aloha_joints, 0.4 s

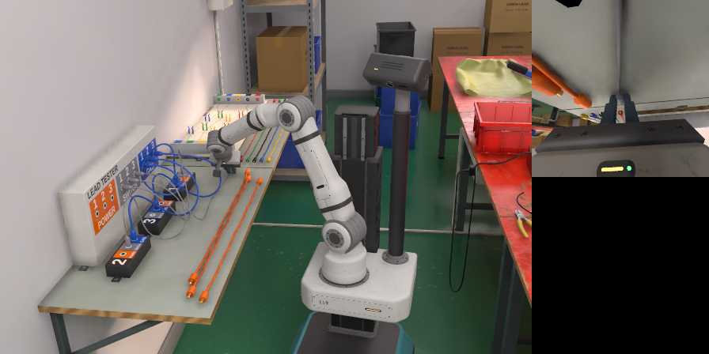R joints 108 20 100 -48 52 -86, -245 -499 16, -64 -7 -76, 11 -99 0, 12. Torso joints 228. Base. Camera 1663 315 897, -86 -31 -41, -31 95 -5
[1.894, 0.349, 1.753, -0.843, 0.901, -1.507, 0.11, 0.228, 0.000, 0.000, 0.000]

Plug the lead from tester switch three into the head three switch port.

[1.886, 0.331, 1.742, -0.826, 0.925, -1.528, 0.00, 0.228, 0.000, 0.000, 0.000]
